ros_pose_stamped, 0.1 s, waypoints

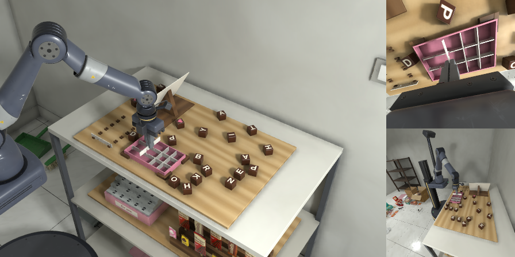R 451 -321 67, 1 0 -100, 0 -100 0, 1. Base. Camera -382 -1138 1085, 62 46 -63, 60 -80 0
pose: {position: {x: 0.4510, y: -0.3212, z: 0.0667}, orientation: {x: 1.000, y: -0.002, z: 0.003, w: 0.001}}
gripper: {position: 0.0011}
base: {forward: 0.0000, left: 0.0000, turn_left: 0.000}

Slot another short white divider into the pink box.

pose: {position: {x: 0.4510, y: -0.3212, z: 0.0607}, orientation: {x: 1.000, y: -0.002, z: 0.003, w: 0.001}}
gripper: {position: 0.0001}
base: {forward: 0.0002, left: -0.0001, turn_left: 0.000}
